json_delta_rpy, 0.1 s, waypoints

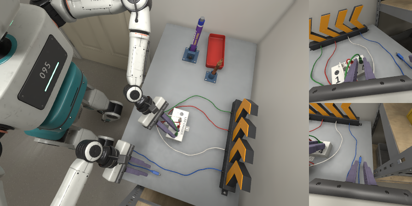R 457 -216 62, 63 -12 -77, -19 -98 0, 21. L 551 -47 59, 69 -32 -65, -42 -91 -1, 21. Camera 498 -187 749, -7 35 -93, 98 17 -1

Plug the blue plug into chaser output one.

{"right": {"position": {"x": 31.1, "y": -5.2, "z": -20.0}}, "left": {"position": {"x": -33.0, "y": 14.0, "z": 20.0}, "rotation": {"roll": 0.1, "pitch": 0.5, "yaw": 0.1}}}
